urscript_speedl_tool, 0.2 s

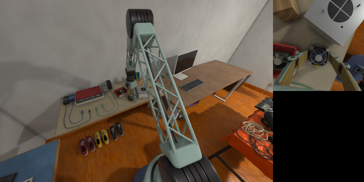R -62 765 818, 0 100 -1, 63 -1 -78, 100. Camera 795, 0 64 77, 100 0 0

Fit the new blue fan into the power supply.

speedl(in_tool([0.000, 0.000, 0.013, 0.00, 0.00, 0.00]), a=5)
rq_move(110)
